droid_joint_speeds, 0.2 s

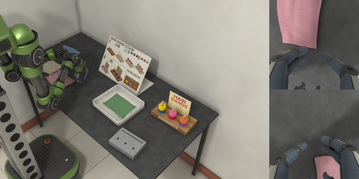R joints -25 -1 113 -15 -78 -157, 471 -67 869, -6 0 -100, -100 0 6, 31, tips 0 -25 145, 12 24 147, -12 24 147. L joints -26 0 112 -16 -79 -155, 470 57 869, -6 -1 -100, 100 1 -6, 32, tips 0 25 145, 12 -24 147, -12 -24 147. Torso joints 635. Base. Camera -394 -1385 2214, 53 49 -69, 68 -74 0

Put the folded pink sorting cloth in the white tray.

[0.00, 0.00, 0.01, 0.00, 0.00, 0.00, 0.75, 0.000, 0.000, 0.000, 0.000, 0.000, 0.000, 0.000, 0.000, 0.000, 0.00, 0.00, 0.00, 0.00, 0.00, 0.00, 0.75, 0.000, 0.000, 0.000, 0.000, 0.000, 0.000, 0.000, 0.000, 0.000, 0.000, -0.013, 0.256, 0.01]
